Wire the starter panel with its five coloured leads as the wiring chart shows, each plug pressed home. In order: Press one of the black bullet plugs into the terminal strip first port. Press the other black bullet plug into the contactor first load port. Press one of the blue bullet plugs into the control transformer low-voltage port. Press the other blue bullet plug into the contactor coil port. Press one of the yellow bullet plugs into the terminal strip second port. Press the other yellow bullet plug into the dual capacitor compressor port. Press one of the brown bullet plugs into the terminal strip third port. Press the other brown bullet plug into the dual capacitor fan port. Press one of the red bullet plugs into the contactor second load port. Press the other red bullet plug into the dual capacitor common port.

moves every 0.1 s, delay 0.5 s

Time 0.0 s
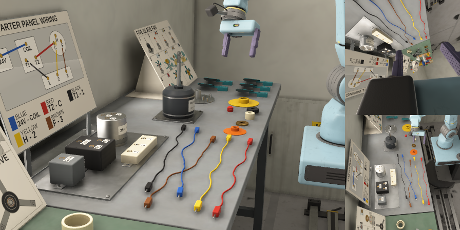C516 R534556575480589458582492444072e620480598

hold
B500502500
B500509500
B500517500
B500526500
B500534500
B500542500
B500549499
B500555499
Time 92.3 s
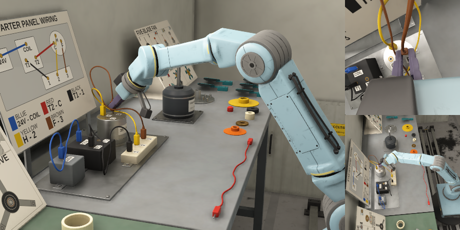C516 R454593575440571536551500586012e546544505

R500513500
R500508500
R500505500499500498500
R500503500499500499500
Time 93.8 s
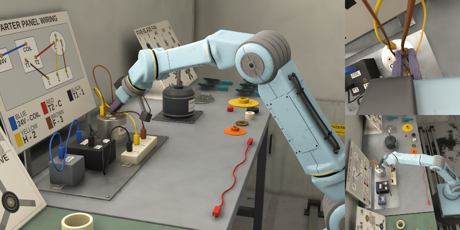C516 R454595575440571536551500586015e546544505

R504484498
R506472496
R506464495
R506458495
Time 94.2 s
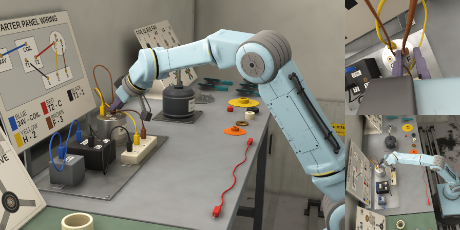C516 R454594575440571536552500586022e546544505

R504458496
R502462498
R502469500501499500500
R505475500503498499500
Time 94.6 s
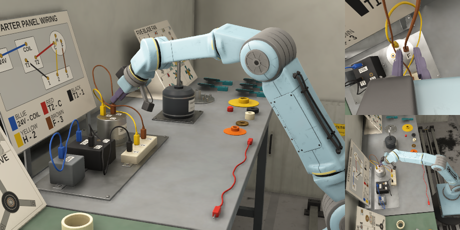C516 R456583573440571536552500586022e550542503

R511482499507497496500
R519489499512495493500
R529494498516493490500
R538498498521490486500
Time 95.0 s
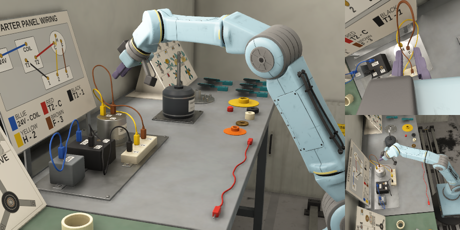C516 R457567572440571536551499586022e551541503

R545500497524488481500
R550500497525487477500
R551501497524488474500
R551505497522488472500
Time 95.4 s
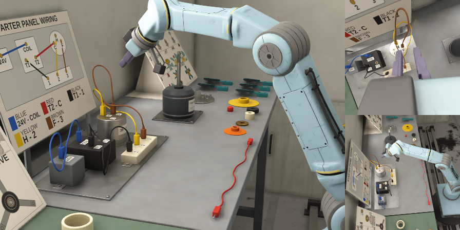C516 R466561572444570544544480588022e558537499

R550509497520489471500
R553516496519489468500
R555524495517488464500
R556531495514488462500
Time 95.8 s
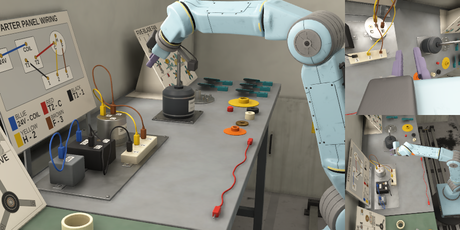C516 R487561570457568560514439578022e576531493

R556536496511490461500e529500507
R556538495508490460500
R555540495505490459500
R553540495501492461500
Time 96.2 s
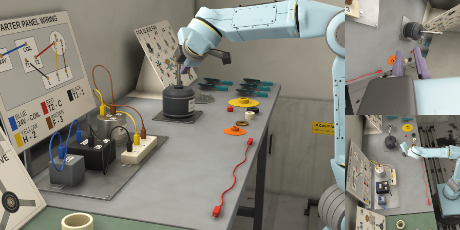C516 R510568568477564573467424556022e594529494

R546539495498494466500
R539537495497495472500
R531536496497496478500
R520531497497498485500
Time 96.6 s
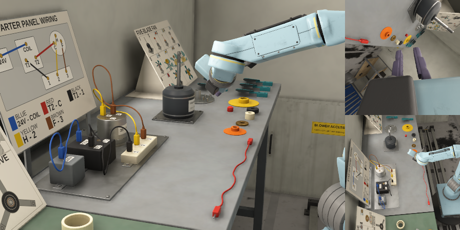C516 R534584566502560580421452538022e605529496

R511524498498499491500
R505516499
R501510500
hold
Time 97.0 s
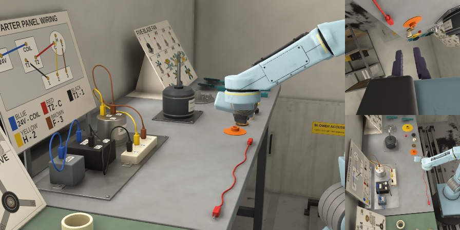C516 R552602564522558579405495531022e604529496

R500501500
hold
hold
hold
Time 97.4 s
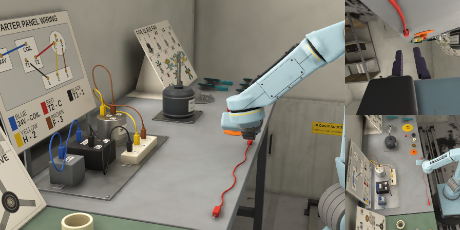C516 R554608564525557578405500530022e598528495

R501502505
R502505510
R503509516
R503513519
R503515516
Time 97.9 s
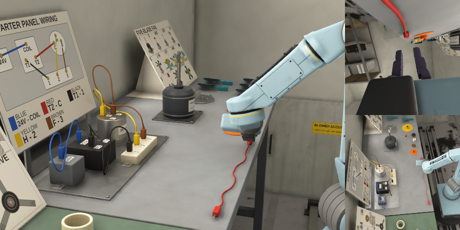C516 R554609564525557578405500530022e598528495

R502514509500499500500
R501510504
R500506501
hold
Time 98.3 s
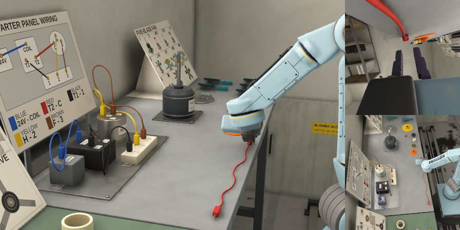C516 R555612570525557578405500531022e592529495

R500501500500500500478
hold
hold
hold
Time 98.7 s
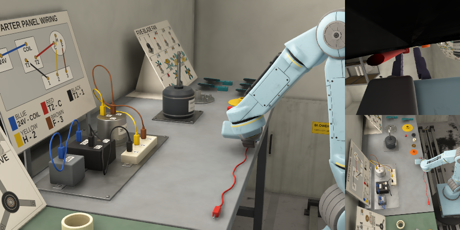C516 R556617573524557578405500530022e586529495

hold
hold
hold
R500497500
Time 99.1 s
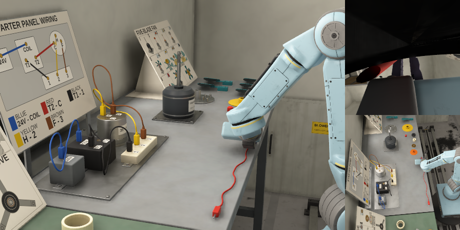C516 R556617573524557578405500530012e585529495

R500493500
R498486499499501501500
R494479497498502503500
R486472494497505506500
R477468492495508509500
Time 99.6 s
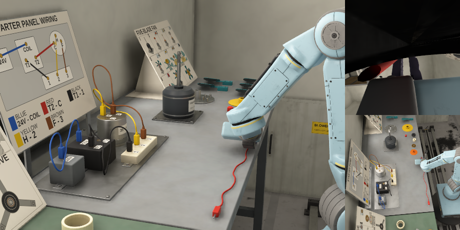C516 R556617573525557578405500530012e586529495

R467466488493511513500
R458464484491515518500
R448465481489518522500
R443468479487519524500
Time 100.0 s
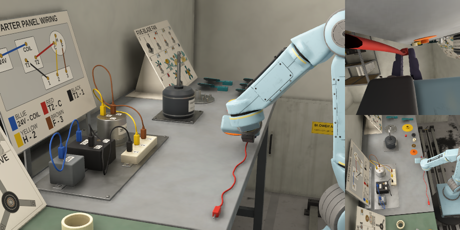C516 R554610572524560576405497532012e594529495

R439472478487520525500
R437477478487521526500
R437485478486521526500e462507494
R438492478486521526500
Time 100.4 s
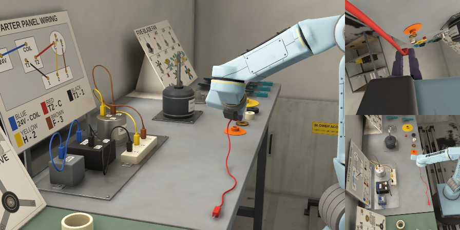C516 R538595566522574564416482551012e591529494

R436496478487521526500
R438499480487521526500
R437501480487521526500
R438502480487520525500
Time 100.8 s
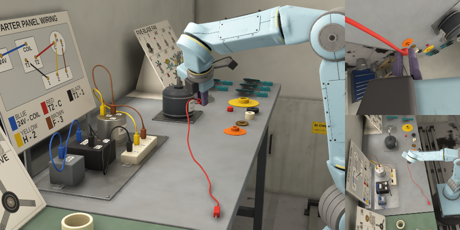C516 R511583556507590543446467578012e575531492

R441505481487520525500
R447509484488518523500
R456516487491515519500
R466521490493512514500
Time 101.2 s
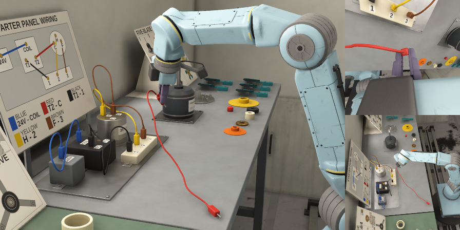C516 R483581547481595526486472595012e561535491

R479523493495508510500
R487523497497505506500
R495517499499503503500
R499511500
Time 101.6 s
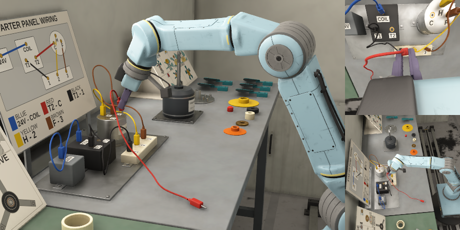C516 R459584539455587517519491598012e552539490

R501505500
hold
hold
hold
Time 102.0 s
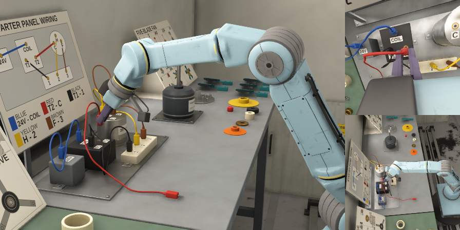C516 R450593536446582517530500595012e549541489

hold
R500501501
R500503501
R500505501501500501500
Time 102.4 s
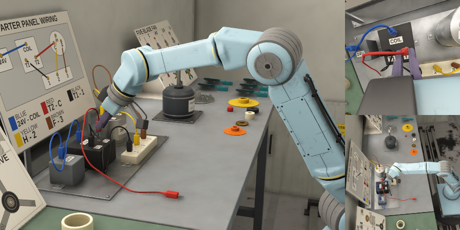C516 R450595536445582518531500595012e549541489

R500506500e498501496
R500506500500500500500
R499506500
R500505500500500499500
R500506500
R500507501
